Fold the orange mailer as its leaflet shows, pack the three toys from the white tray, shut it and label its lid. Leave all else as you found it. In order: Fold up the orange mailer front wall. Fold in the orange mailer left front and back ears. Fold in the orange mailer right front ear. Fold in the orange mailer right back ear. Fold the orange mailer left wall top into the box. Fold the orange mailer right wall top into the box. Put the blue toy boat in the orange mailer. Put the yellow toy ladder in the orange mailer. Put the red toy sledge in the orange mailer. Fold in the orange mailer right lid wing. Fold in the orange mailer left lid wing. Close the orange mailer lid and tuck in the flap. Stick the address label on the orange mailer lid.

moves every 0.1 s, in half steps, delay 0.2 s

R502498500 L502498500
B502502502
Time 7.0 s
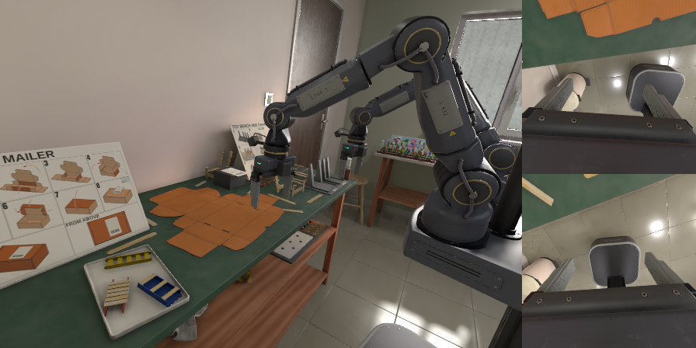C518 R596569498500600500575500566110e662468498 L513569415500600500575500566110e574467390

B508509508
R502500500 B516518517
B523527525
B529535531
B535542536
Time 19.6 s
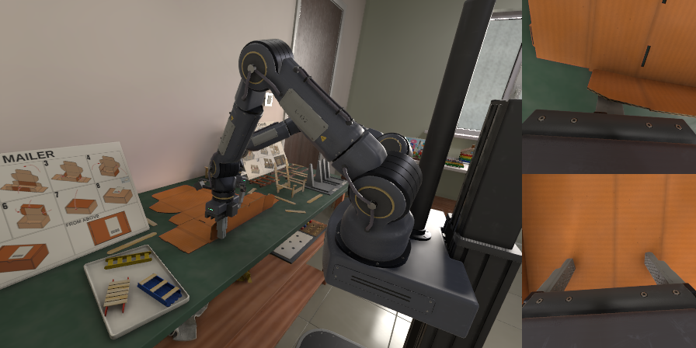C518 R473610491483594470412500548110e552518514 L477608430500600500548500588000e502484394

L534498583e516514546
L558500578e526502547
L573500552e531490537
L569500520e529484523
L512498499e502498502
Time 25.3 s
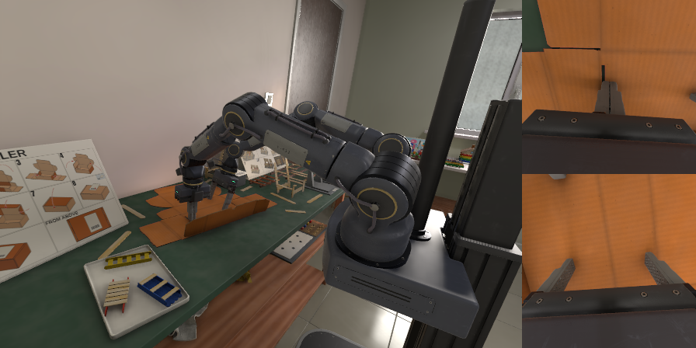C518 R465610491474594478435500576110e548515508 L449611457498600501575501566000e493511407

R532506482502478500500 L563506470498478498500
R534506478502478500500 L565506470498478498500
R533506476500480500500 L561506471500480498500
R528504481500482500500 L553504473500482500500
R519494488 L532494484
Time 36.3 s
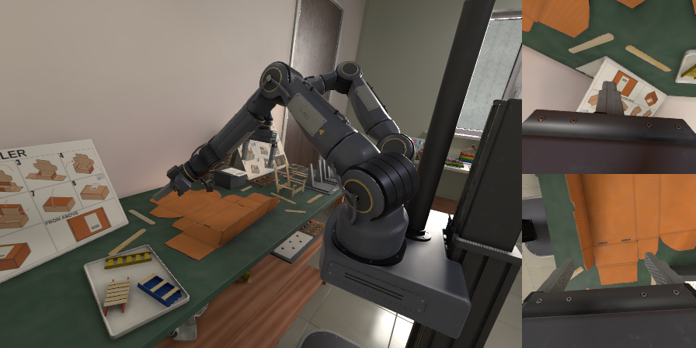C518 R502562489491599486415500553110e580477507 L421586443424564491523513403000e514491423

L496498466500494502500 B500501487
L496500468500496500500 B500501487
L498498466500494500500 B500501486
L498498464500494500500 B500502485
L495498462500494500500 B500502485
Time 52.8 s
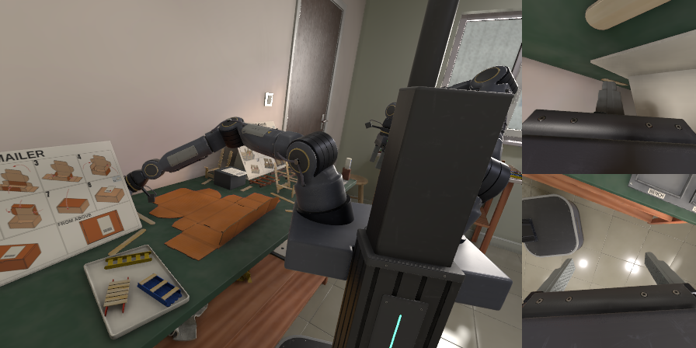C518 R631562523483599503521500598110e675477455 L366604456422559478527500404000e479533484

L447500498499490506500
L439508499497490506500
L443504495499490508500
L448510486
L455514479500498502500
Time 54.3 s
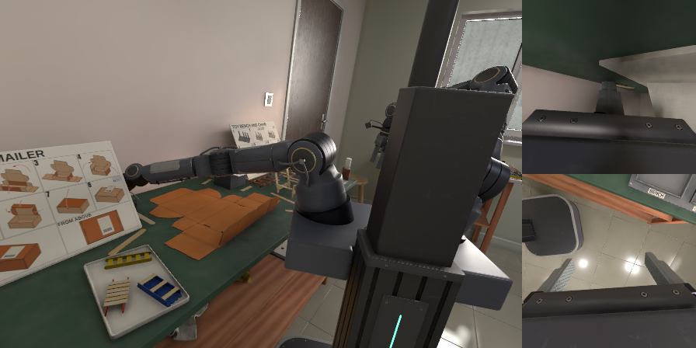C518 R631562523484599503521500598110e675477455 L351609453422554469537500407000e473559471

L523480503502498496500
L521464506503498494500
L527462509503498492500
L534472512503500492500
L523484509503500494500
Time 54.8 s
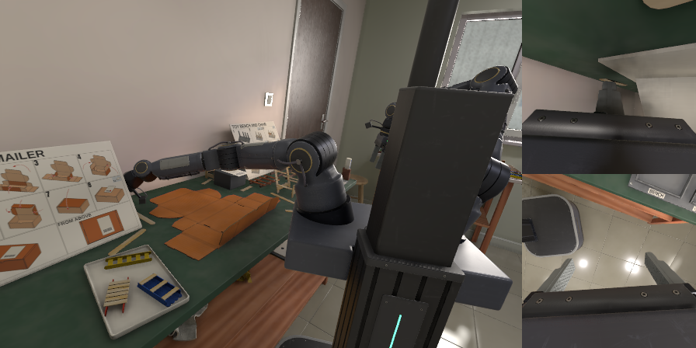C518 R631562523484599503521500598110e675477455 L358606455424556468540501408000e478554480

L508494501
hold
hold
L479504496498504502500
L457510493498506504500
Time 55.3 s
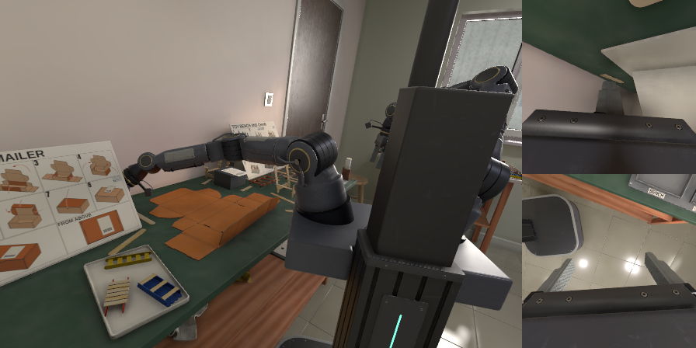C518 R631562523484599503521500598110e675477455 L363602457427561468540500408000e481548484

L450514488498506504500
L452514486498506504500
L455518481
L461518478500502502500
L478520485
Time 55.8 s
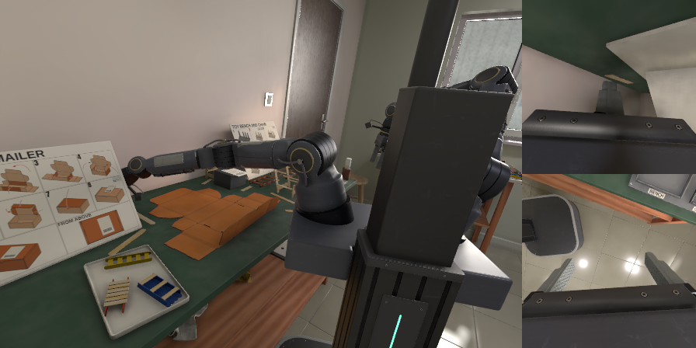C518 R631562523483599503521500598110e675477455 L352606455424558470536499407000e473554474

L493518495
L502512500
hold
hold
hold
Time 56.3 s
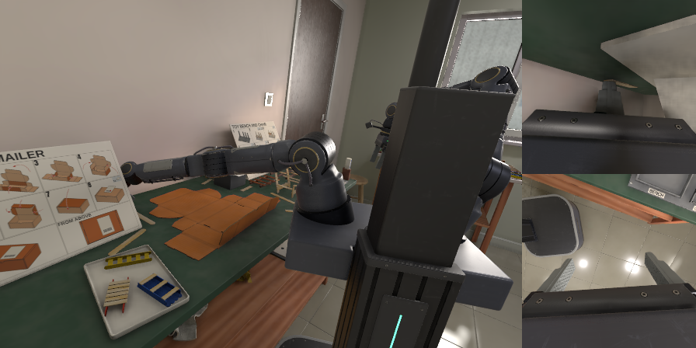C518 R631562523483599503521500598110e675477455 L347609452423556471535500406000e468558463

L514510500502498498500
L526510501502496498500
L535510504502496496500
L538510501502494496500
L541508503502494496500
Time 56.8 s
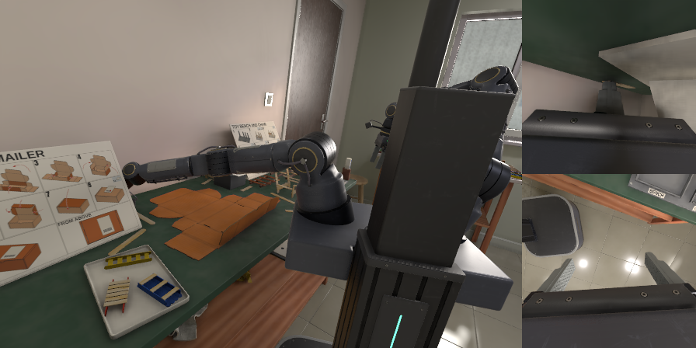C518 R631562523484599503521500598110e675477455 L349609453423556470536500407000e470558467

L537504504
L531486506502496496500
L529468511502498496500
L532458516501500494500
L536466516503500494500
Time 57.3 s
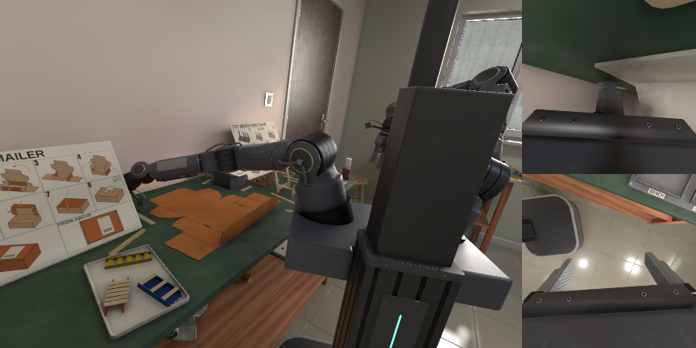C518 R631562523484599503521500598110e675477455 L357608454425557468540500408000e476556477

L525482509
hold
hold
hold
L493500505523480509500
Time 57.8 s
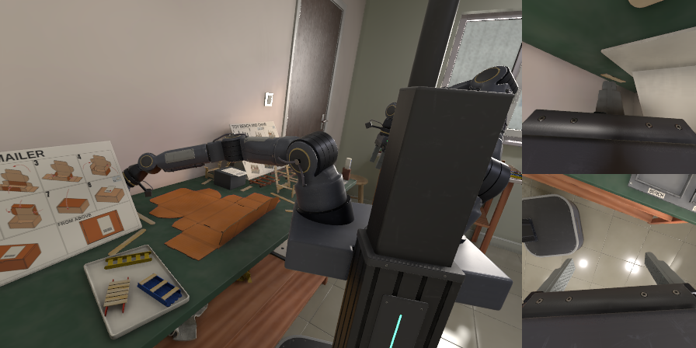C518 R631562523484599503521500598110e675477455 L363602457426560469539500408000e481548484

L483502510547462521500
L479506511557456523500
L479506511557456523500
L479504509555456526500
L482506504555456526500
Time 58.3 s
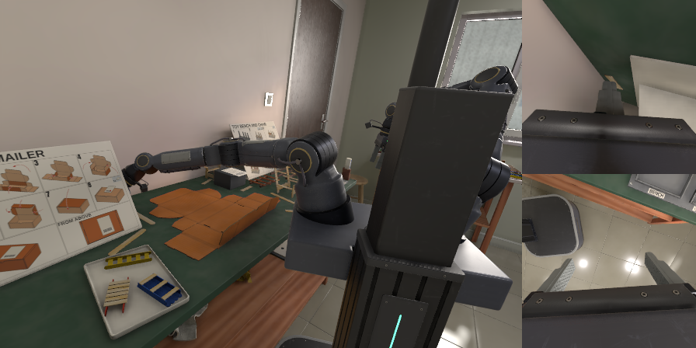C518 R631562523483599503521500598110e675477455 L359603459427561469560535428000e479552481

L485506496556456528500
L487502491556456528500
L489502489555456526500
L489504489555456526500
L486506484545466521500
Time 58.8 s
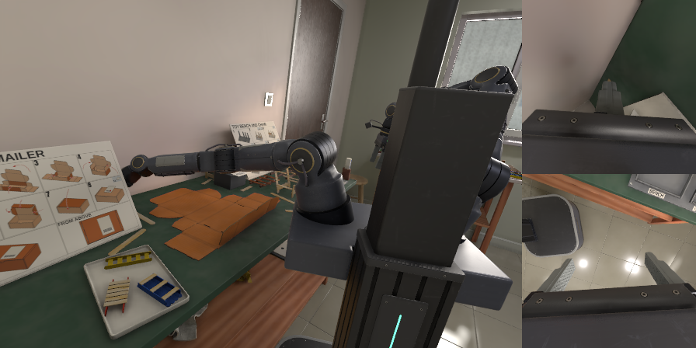C518 R631562523483599503521500598110e675477455 L354605459425559469565574484000e475557475

L481504478528478515500
L476504471515488508500
L476506471
L485510478
L497514488500500500500
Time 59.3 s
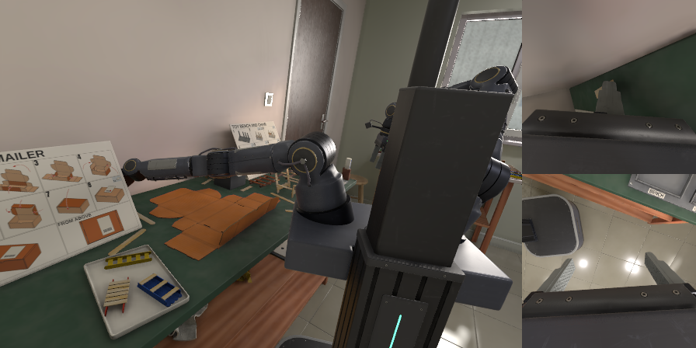C518 R631562523483599503521500598110e675477455 L348607454424557469553582522000e470560467

L504510498500498500500
L510504501500496500500
L520504502502494500500
L529504503502492500500
L533504504500490498500
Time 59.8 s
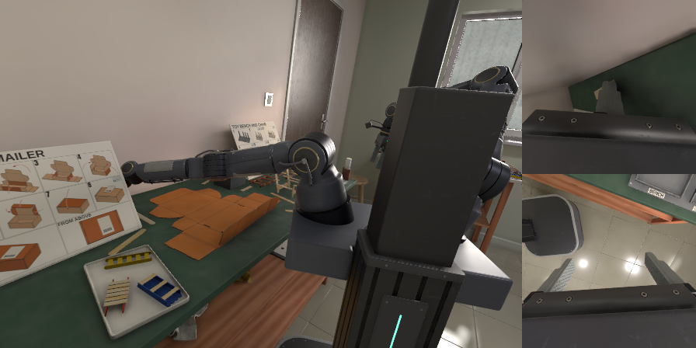C518 R631562523483599503521500598110e675477455 L348609452425557467552582523000e468560462

L537506504500488498500
L532506502502490498500
L525504503502492498500
L515494504500492498500
L509484511500494498500
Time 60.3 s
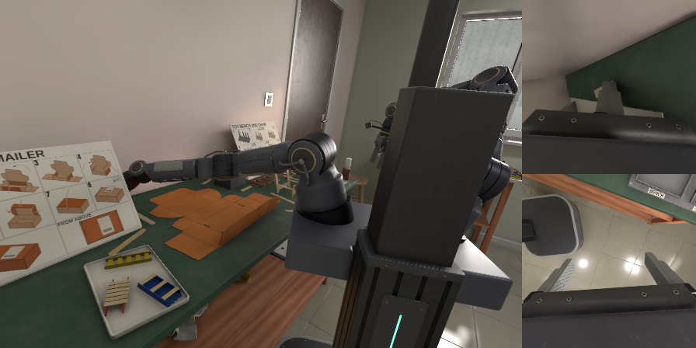C518 R631562523483599503521500598110e675477455 L355609453427557461550582528000e474563471

L516480530500496498500
L526486545500496500500
L520492536
hold
hold
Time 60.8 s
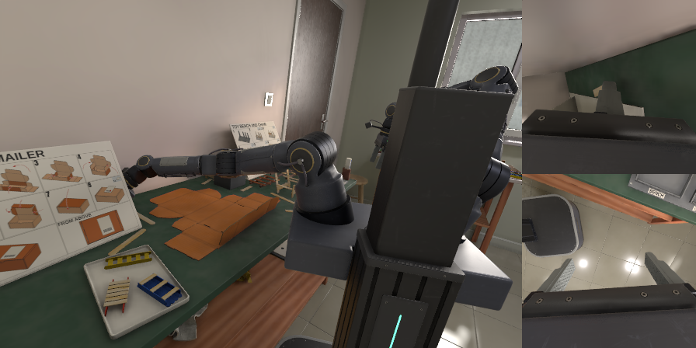C518 R631562523483599503521500598110e675477455 L359606461430557458549582530000e477561475

hold
hold
L527488527502502498500
L551476554502504498500
L568466564498510498500
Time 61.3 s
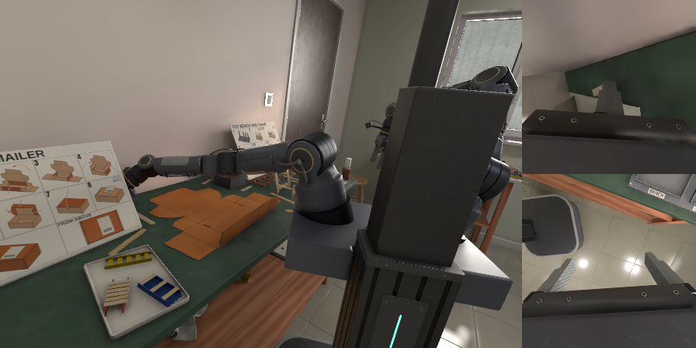C518 R631562523484599503521500598110e675477455 L360606461430557457549582530000e478561476

L575462553492518497500
L584452546481530496500e606464582
L595444537473540497500
L600438530468544498500
L598440527468542498500
